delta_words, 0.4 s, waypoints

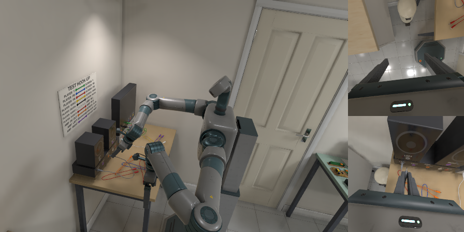R -283 921 1118, -54 84 10, 17 -1 99, 10. L -10 803 716, 0 100 0, 16 0 99, 128. Base. Camera 1918, 6 46 89, 99 -13 0

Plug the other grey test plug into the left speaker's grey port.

R left 53 down 53 away 11 tipleft 1 close 10 L near 1 B500500500
